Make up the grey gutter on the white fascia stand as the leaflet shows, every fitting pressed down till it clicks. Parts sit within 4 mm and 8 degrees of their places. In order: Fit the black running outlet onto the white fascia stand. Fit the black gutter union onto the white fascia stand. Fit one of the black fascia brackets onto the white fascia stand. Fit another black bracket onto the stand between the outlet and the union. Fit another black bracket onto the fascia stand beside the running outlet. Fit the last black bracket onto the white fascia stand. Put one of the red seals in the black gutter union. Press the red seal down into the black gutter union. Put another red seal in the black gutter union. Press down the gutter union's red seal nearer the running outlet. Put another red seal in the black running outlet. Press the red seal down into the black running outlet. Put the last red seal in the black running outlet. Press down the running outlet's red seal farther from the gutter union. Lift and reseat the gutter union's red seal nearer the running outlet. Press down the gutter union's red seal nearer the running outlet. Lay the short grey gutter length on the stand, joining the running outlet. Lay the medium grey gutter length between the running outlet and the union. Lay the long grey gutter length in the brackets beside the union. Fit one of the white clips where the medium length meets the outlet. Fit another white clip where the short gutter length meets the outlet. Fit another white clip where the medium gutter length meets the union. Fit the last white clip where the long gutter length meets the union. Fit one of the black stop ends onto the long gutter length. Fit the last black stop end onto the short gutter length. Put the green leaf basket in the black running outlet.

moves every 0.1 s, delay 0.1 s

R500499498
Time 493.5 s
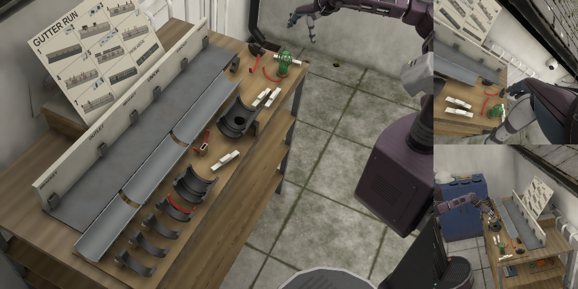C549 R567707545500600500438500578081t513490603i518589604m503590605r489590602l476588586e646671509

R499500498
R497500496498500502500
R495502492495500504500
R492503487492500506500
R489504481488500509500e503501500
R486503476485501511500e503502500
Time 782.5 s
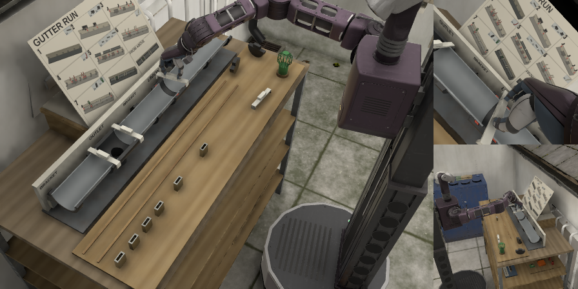C549 R464740531501600499409501542021t513516605i513563605m506537553r492534548l482534543e546689553

R495513500501504501500
hold
hold
R501501499
hold
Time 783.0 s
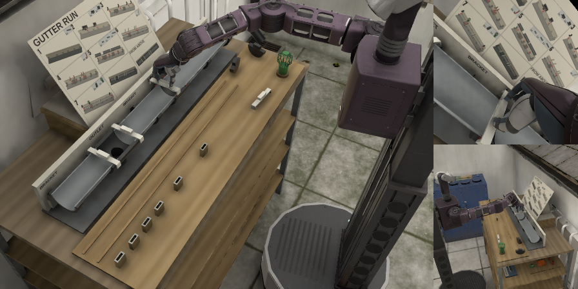C549 R460746531500600500413500549021t513516605i513563605m506537553r492534548l482534543e543693547

hold
hold
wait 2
R503501500
R504502501
R503502501500501499500
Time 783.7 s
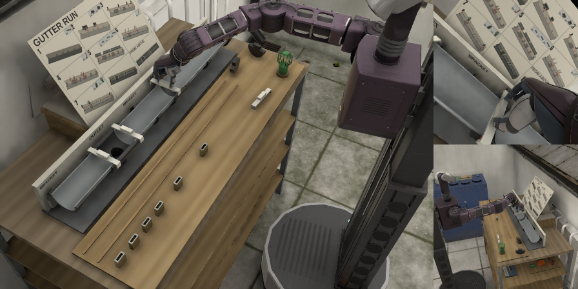C549 R461746531500600500413500549021t513516605i513563605m506537553r492534548l482534543e543693548

R501502500
R500503498500500500500
R501505498
R501508499e500501499
R501509499
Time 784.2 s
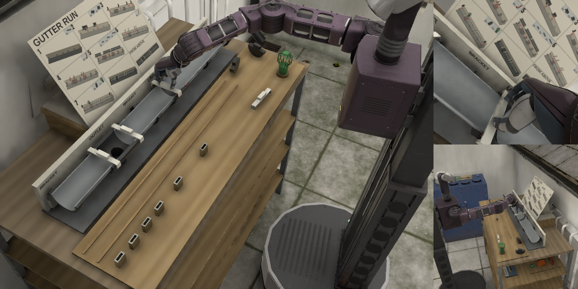C549 R461749532500600500413500549021t513516605i513563605m506537553r492534548l482534543e543694548

R501510498
R501512499
R501514499
R500517500499500498500
R500518500
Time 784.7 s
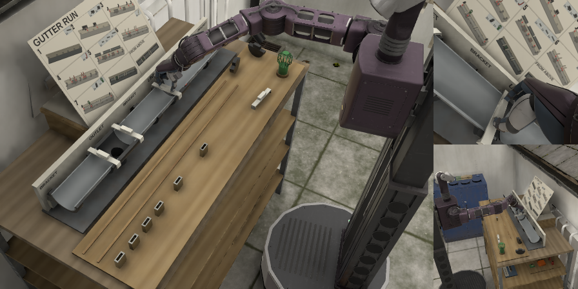C549 R461751531499600500413499549021t512517604i513563605m506537553r492534548l482534543e543696547

R500518500499500497500
hold
R500518499500500496500
R500518499500500497500
R500517499
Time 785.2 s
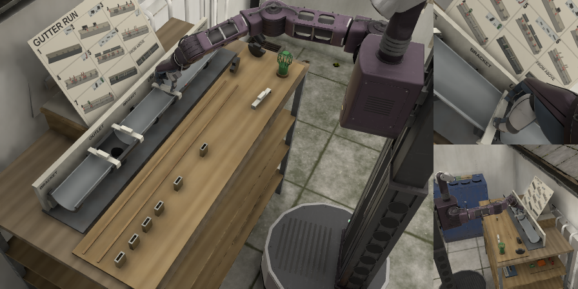C549 R461751532500600499413500549021t512516604i512563605m506537553r492534548l482534543e543696547

R501512500500500498500
R501506499501500499500
R500502499
R500498499
R501498499
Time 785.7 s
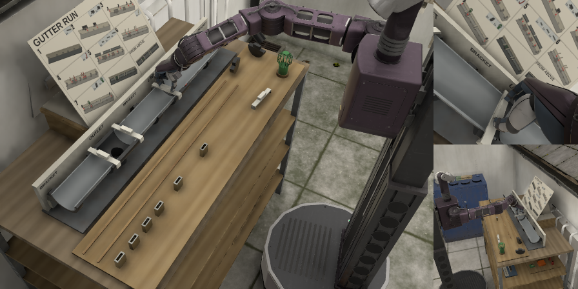C549 R461751532500600500413500549021t512516605i513563605m506537553r492534548l482534543e543696547

R501498499
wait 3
R501498499
R501497499
hold
hold
R501498499t501510498i501491498
R501499499t500501500i500501500
Rt500498500i500502500
R501496499t500496500i500504500
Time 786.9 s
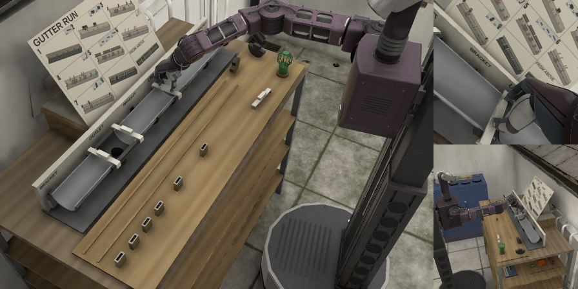C549 R461751532501600500413501549023t513515605i513564605m506537553r492534548l482534543e543695548

R501485499t500492500i500507500m500500502r500500502l500500501
R503472499500499500500i500506500m500500505r500498502l500500503
R513462500500494500500t500496500i500503500m500499506r500500504l500499502e510475518
R525458502500487500500m500499506r500500503l501499505e519470532
R543466506500478500500m500500505e532476549
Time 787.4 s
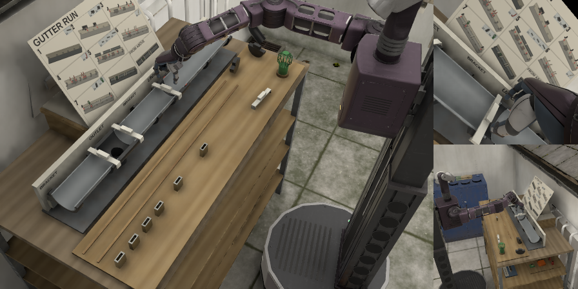C549 R464738532500600500410500544034t513507605i513571605m506536558r492533551l482533546e548686555

R558478507500471500500r500500502e544485558
R566492508500467499500r500500502e551497558
R567502508499465499500t500501500l500500501e553506551
R566511507499465499500r500500502e555510544
R565517506500466499500
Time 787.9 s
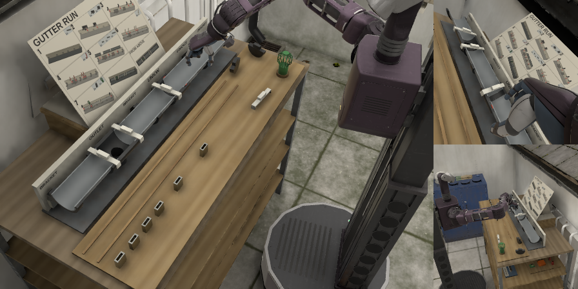C549 R492731536500600500400500496034t513507605i513571605m506537562r492534554l482533550e568683579

R565522507500467499500
R563526507499467499500
R560531506499468499500
R555535505500471499500
R548540505500475499500
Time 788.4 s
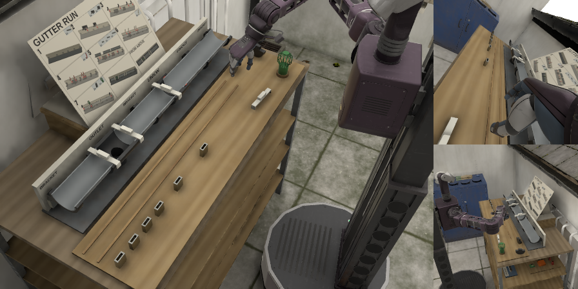C549 R528745541499600500423499436033t513508605i513571605m506537562r492533555l482533550e601694595

R538542504500480499500
R524536502500487499500
R511526500500494499500e504505501
R504515499
R501505499
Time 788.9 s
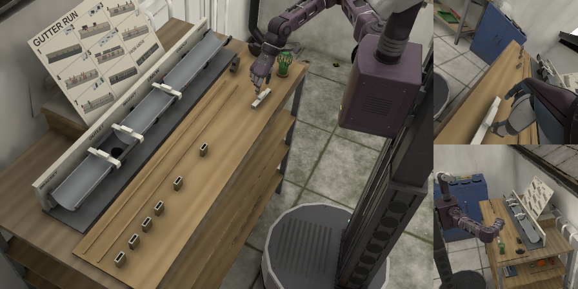C549 R542762542500600500442500419033t513508605i513571605m506537562r492533555l482533550e607699596

R501501499500500500500
hold
hold
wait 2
R499500499
R499501499
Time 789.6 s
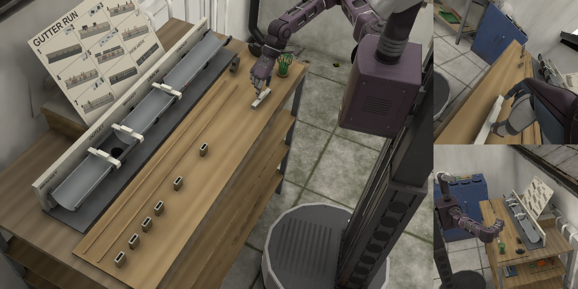C549 R542763542500600500442500419033t513508605i513571605m506537562r492533555l482533550e607699596

hold
hold
hold
R500506499
R499512499
R499514499
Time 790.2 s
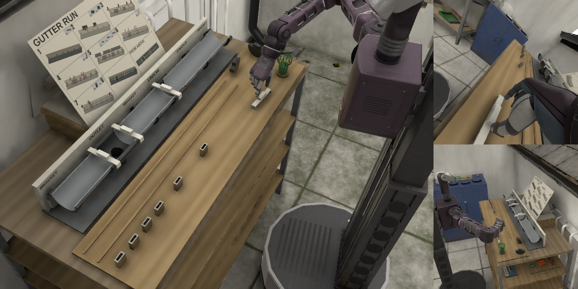C549 R542764542500600500442500419033t513508605i513571605m506537562r492533555l482533550e607700596

R500513499
hold
hold
R500500499
hold
R500500499501500500500t500505500i500494500
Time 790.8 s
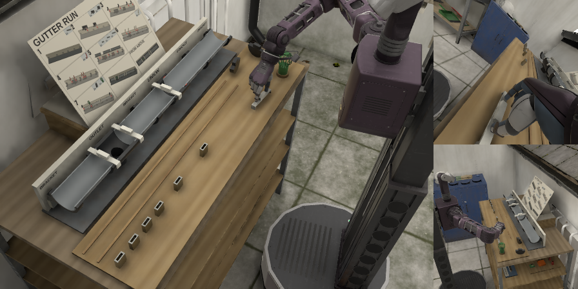C549 R542769542500600500442500419033t513508605i513571605m506537562r492533555l482533550e605701595

Rt500501500i500498500
R500501499t500507499i500493499m500500499r500500499l500500499
Rt500504500i500495500m499500500r500501500l500499500
Rt500504500i500495500l500499500
Rt500499500i500500501m500500501r500500501
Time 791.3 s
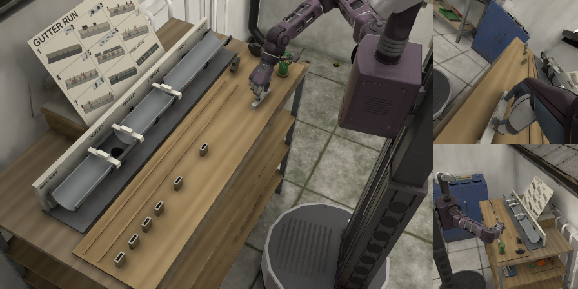C549 R542770542500600501442501419025t513513604i513565605m505537562r492534555l482533550e605702595

Rt500507499i500494499m501500500r500500499l500501499
Rt501514497i501487497m501500497r500500497l501501498
R500498499t501518497i502482496m500500497
R498487498500501500500i502484496m500500497l501500498
R494476498500504500500t501519496i502482496m500500497r500500498l500500498
R480469497500513500500r500500498l500500498
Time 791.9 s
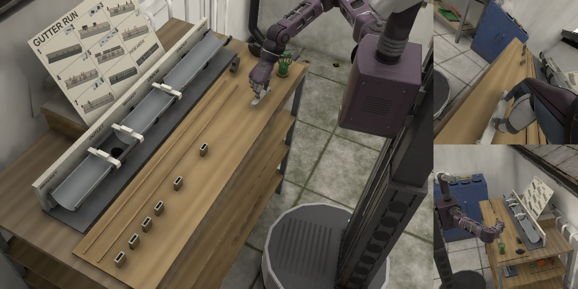C549 R541766542500600501441500419022t513515604i513563605m505537559r492534553l483533548e605701595

R465466496500522500500m500500497r500500498l500500498
R453468495500530500500e469487495
R446473495500534500500m500500498r500500498l500500498e460486490
R443478495500536500500m500500498r500500498
R443481496500536501500
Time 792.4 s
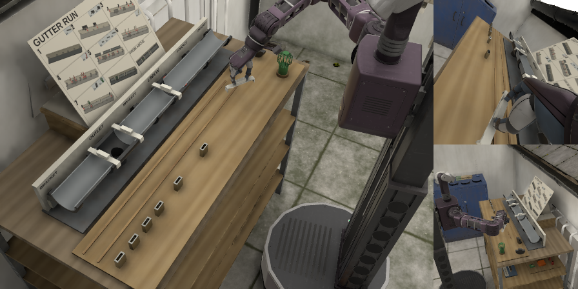C549 R519750541501600500410501456022t513516604i512563605m506537555r492534550l482533545e593695593

R441483497500536501500
R441487497500535501500m500501499r499501499l500501499
R439491498501535501500e450495465
R439494500501534501500e451496459
R444499502501529500500e457499457
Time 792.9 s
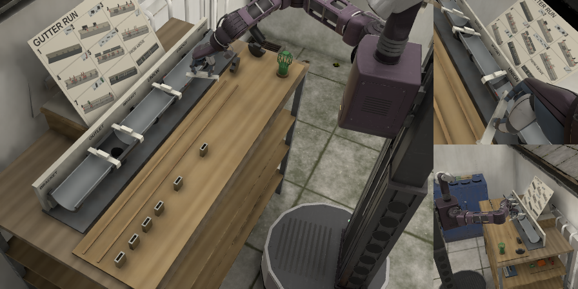C549 R487743540500600500402500519022t512516604i512563605m506538553r491535548l482534543e567692579

R453504503500523500500r500501499l500501499
R465507505500515501500
R478508505501508501500
R490506504
hold
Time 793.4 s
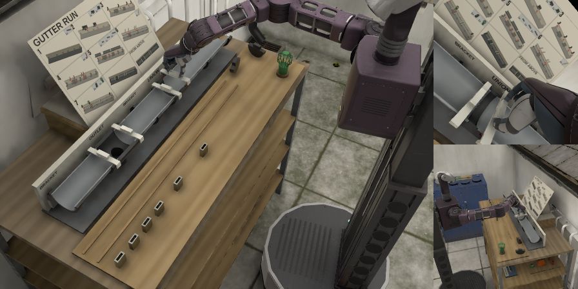C549 R467745542500600500412501548022t512516604i512563605m506538553r491536547l482535543e550694561

R501501499
hold
hold
hold
R501502499
R502504500
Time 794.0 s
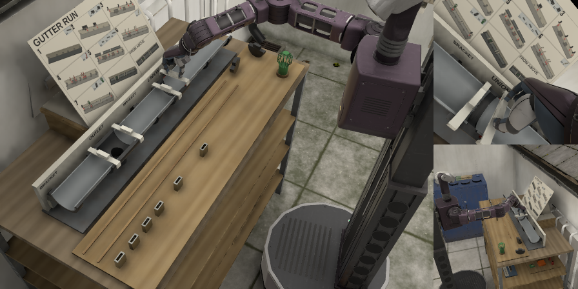C549 R467746543500600500412500548022t512516604i512563605m506538553r491536547l482535542e550695560

R502506500
R501506499
R500507499
R500509499
R501510498
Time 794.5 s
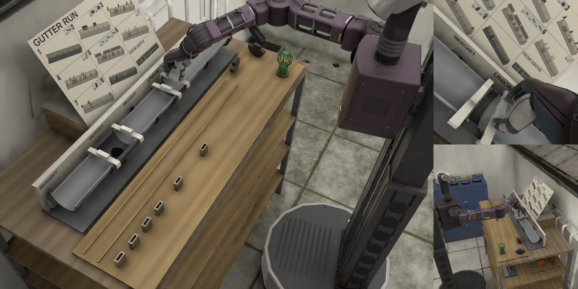C549 R467750543500600500412500548022t512516604i512563605m506538553r491536547l482535542e550696560

R501511498500500499500
R501513499
R501517499
R500518499500500498500
hold
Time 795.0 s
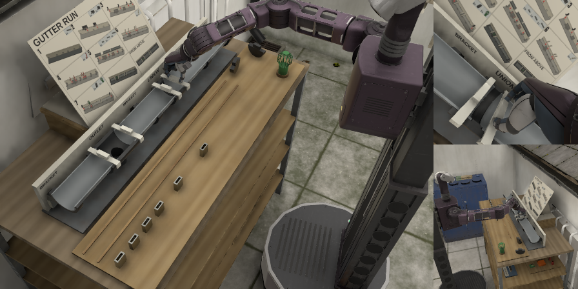C549 R467751543500600500412500548022t512516604i512563605m506538553r491536547l482535542e549698559

R500517500500500497500
R500517500499500496500
R500517500500500497500
R500516499
R501511499500500498500
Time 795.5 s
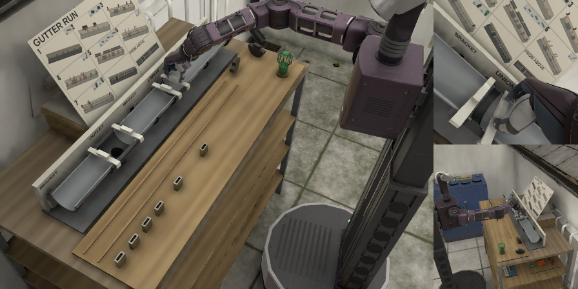C549 R467751543500600500412500548022t512516604i512563605m506538553r491536547l482535542e549698559

R501505499500500499500
R500501499
R500498499501500499500
R501497499
R501497498500500500500
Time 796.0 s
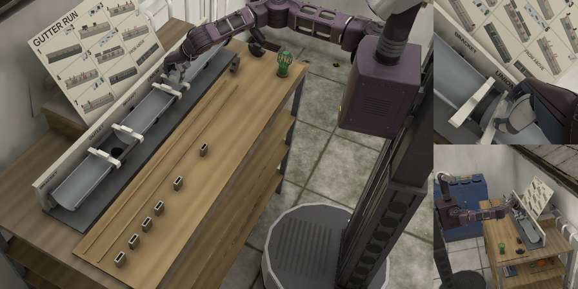C549 R467751543501600501412501548022t512516604i512563605m506538553r491536547l482535542e549698560

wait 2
R501499499t501509499i501491499
Rt500499500i500499500
Rt500498500i500502500
R500497499t500496500i500504500
R501485499t500493500i500507500m500499502r500500501l500500501
